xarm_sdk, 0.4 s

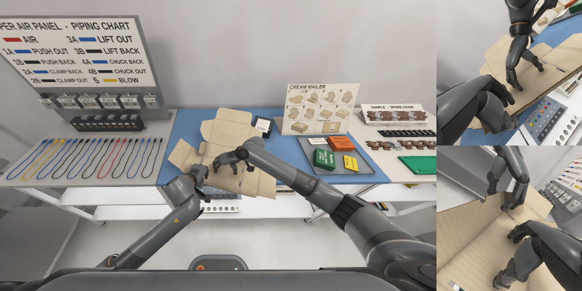R 517 -38 878, -2 2 -100, 19 98 2, 83, tips 17 -2 124, 28 96 125, 6 97 125, -17 97 121. L 446 68 919, 16 -4 -99, -95 26 -17, 27, tips 17 -22 124, 25 -62 125, 6 -68 125, -14 -66 121. Base. Head 0 49. Camera 125 0 1515, 66 0 -75, 0 -100 0
right.set_servo_cartesian([516.8, -38.0, 878.4, 178.9, -1.4, 168.8])
right.set_gripper_position(732)
right.move_thumb(16.9, -2.4, 124.1)
right.move_index(28.1, 96.5, 124.7)
right.move_middle(5.6, 96.9, 124.6)
right.move_ring(-17.0, 96.6, 121.1)
left.set_servo_cartesian([445.9, 67.9, 918.7, -170.2, 0.0, -105.5])
left.set_gripper_position(241)
left.move_thumb(17.2, -21.5, 123.9)
left.move_index(24.9, -62.4, 124.7)
left.move_middle(5.6, -68.1, 124.6)
left.move_ring(-14.3, -66.1, 120.6)
base.move(0.0, 0.0, 0.0)
head.move(0.0, 48.6)

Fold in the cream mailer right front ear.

right.set_servo_cartesian([514.0, -40.1, 864.3, 179.8, -2.4, 168.8])
right.set_gripper_position(773)
right.move_thumb(16.9, -4.3, 123.3)
right.move_index(28.0, 96.5, 124.2)
right.move_middle(5.6, 102.2, 125.4)
right.move_ring(-17.5, 96.7, 121.2)
left.set_servo_cartesian([450.7, 66.5, 918.7, -169.7, -0.2, -105.5])
left.set_gripper_position(177)
left.move_thumb(16.2, -20.3, 123.8)
left.move_index(23.6, -53.4, 124.8)
left.move_middle(5.6, -60.0, 124.6)
left.move_ring(-14.1, -59.6, 120.6)
head.move(-0.1, 48.6)
